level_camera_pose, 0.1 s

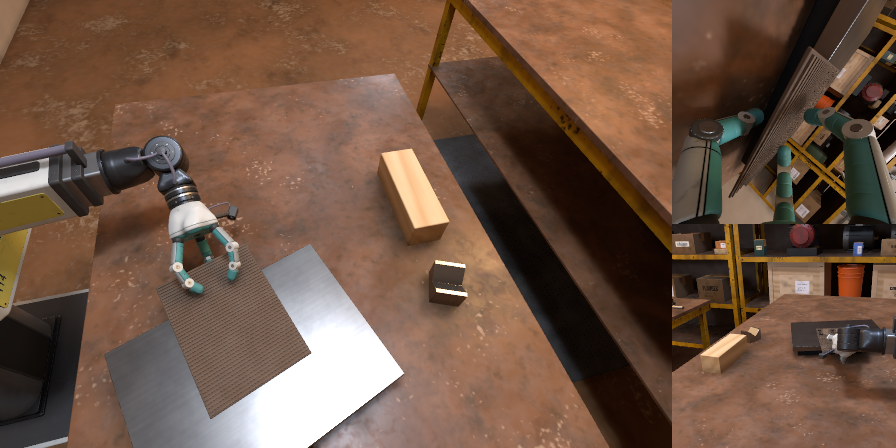R -199 621 294, 40 47 -78, 21 -88 -43, 53, tips 0 -35 147, 30 17 147, -30 17 146. Camera 677, 4 82 57, 100 -4 0
R450655324540547422521412457053t500500500i500500500m500500500

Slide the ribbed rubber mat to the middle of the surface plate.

R449655324540547422521412458052t500501500
